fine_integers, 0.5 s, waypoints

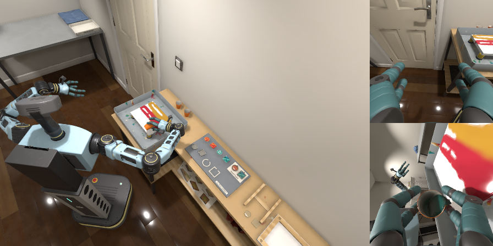R 336 -414 133, 33 89 -31, 9 -36 -93, 37, tips 19 -27 131, 19 27 131, -19 27 131, -19 -28 131. L 508 137 197, 64 -57 -52, -67 -74 0, 100, tips 19 58 131, 19 -58 131, -19 -58 131, -19 58 131. Base. Camera -420 -643 1174, 61 0 -79, 11 -99 8
33616,-41442,13329,-18995,1420,-3883,3707,1857,-2675,13122,1857,2652,13126,-1857,2749,13118,-1857,-2756,13101,50814,13694,19733,23040,-8835,13036,9970,1857,5814,13080,1857,-5776,13111,-1857,-5778,13142,-1857,5798,13120,0,0,0

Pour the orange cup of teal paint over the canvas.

38224,-37107,13406,-18464,1946,-3314,3754,1857,-2693,13143,1857,2686,13132,-1857,1855,12921,-1857,-1856,13001,50843,13717,19715,23034,-8832,13038,9996,1857,5818,13076,1857,-5811,13102,-1857,-5787,13135,-1857,5810,13112,0,5,4
